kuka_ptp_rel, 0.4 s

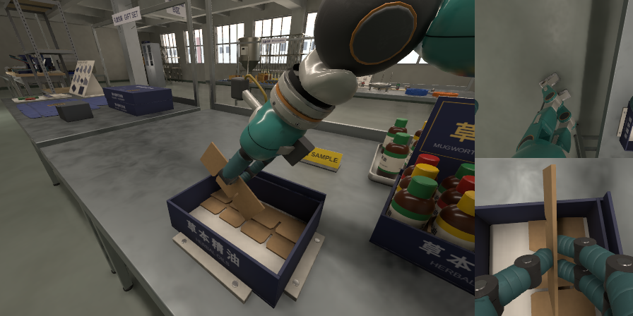R joints 72 40 -69 111 53 -61 123, 461 37 86, 37 45 -81, 81 -58 5, 0, tips 0 -8 145, 12 7 147, -12 6 147. L joints 38 124 -13 99 -55 104 -22, 293 480 389, 0 0 -100, 83 -56 0, 126, tips 0 75 145, 12 -74 147, -12 -74 147. Torso joints 485. Base. Head 6 27. Camera 199 9 251, 89 9 -45, 10 -100 0

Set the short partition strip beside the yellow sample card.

R: PTP_REL {A1 0.11, A2 0.44, A3 0.20, A4 -0.78, A5 0.88, A6 0.58, A7 -1.15}
L: PTP_REL {A1 -0.06, A2 -0.02, A3 0.08, A4 -0.01, A5 -0.01, A6 0.01, A7 0.02}
